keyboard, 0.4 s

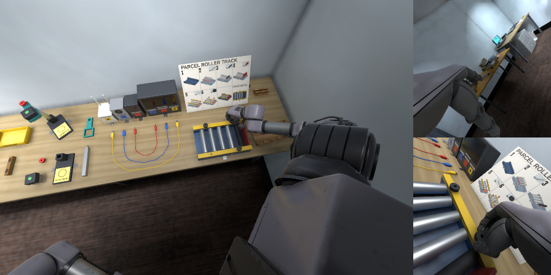R 151 846 452, 0 100 -2, -70 1 71, 22, tips 15 27 124, 22 63 125, 5 65 125, -12 42 56, -28 39 51. L -487 627 -348, 4 89 -45, 36 41 84, 96, tips 15 12 123, 26 -105 124, 5 -106 125, -16 -106 122, -40 -102 103. Base. Head -60 68. Camera 924, 0 93 38, 100 0 0

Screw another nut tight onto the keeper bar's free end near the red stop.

R> w2 e43 x15 ring 0 1 -1 little 0 1 -1
